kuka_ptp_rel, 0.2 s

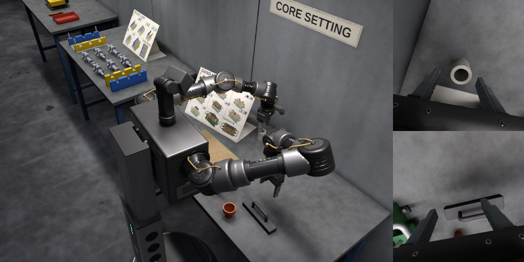R joints 120 38 -123 136 -64 7 3, 393 -260 132, 0 0 -100, 0 -100 0, 82. L joints 99 -6 -137 40 -63 41 -109, 685 129 83, 0 0 -100, -94 -34 0, 68. Torso joints 737. Base. Camera -359 -955 1269, 38 67 -64, 87 -50 -1

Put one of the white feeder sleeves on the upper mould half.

R: PTP_REL {A1 -0.04, A2 -0.06, A3 0.00, A4 -0.16, A5 0.00, A6 0.06, A7 -0.09}
L: PTP_REL {A1 -1.65, A2 0.78, A3 1.25, A4 1.27, A5 0.94, A6 -2.76, A7 0.88}
